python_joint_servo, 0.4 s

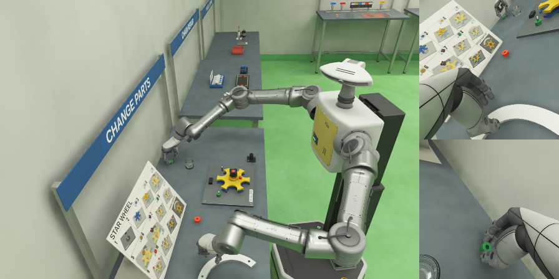R joints 74 45 -88 62 77 -34 28, 856 -280 18, 0 0 -100, 97 25 0, 13, tips 16 36 134, 26 66 136, 7 65 136, -11 47 60. L joints 45 70 -47 93 92 -52 -21, 679 391 58, 0 0 -100, -69 72 0, 38, tips 14 -23 135, 25 -80 136, 6 -74 134, -11 -43 71. Torso joints 733. Base. Camera 696 1084 1070, -4 -83 -56, -100 8 -5
right.servo_j([1.283, 0.779, -1.537, 1.078, 1.347, -0.591, 0.486])
right.gripper.move(0.013)
right.move_thumb(0.016, 0.036, 0.134)
right.move_index(0.026, 0.066, 0.136)
right.move_middle(0.007, 0.065, 0.136)
right.move_ring(-0.011, 0.047, 0.060)
left.servo_j([0.789, 1.216, -0.812, 1.628, 1.612, -0.912, -0.370])
left.gripper.move(0.038)
left.move_thumb(0.014, -0.023, 0.135)
left.move_index(0.025, -0.080, 0.136)
left.move_middle(0.006, -0.074, 0.134)
left.move_ring(-0.011, -0.043, 0.071)
torso.move(0.733)
base.move(0.000, 0.000, 0.000)

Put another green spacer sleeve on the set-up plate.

right.gripper.move(0.000)
right.move_thumb(0.018, 0.053, 0.128)
right.move_index(0.024, 0.057, 0.133)
right.move_middle(0.006, 0.057, 0.132)
right.move_ring(-0.011, 0.046, 0.061)
left.gripper.move(0.072)
left.move_thumb(0.009, 0.010, 0.133)
left.move_index(0.016, -0.112, 0.135)
left.move_middle(0.007, -0.047, 0.085)
left.move_ring(-0.011, -0.044, 0.071)
